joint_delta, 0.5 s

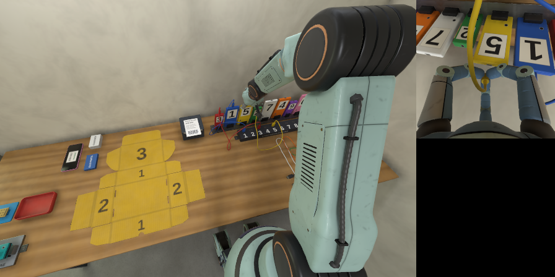R joints 13 27 104 -33 7 -41, 597 -160 956, 54 -21 -81, 47 88 9, 6, tips 0 -11 130, 9 5 130, -10 6 132. Torso joints 270. Base. Camera 43 193 1509, 56 -14 -82, -24 -97 0

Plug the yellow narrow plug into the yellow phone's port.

R493614174770996235494t500508496i489494492m514493489 B500500500
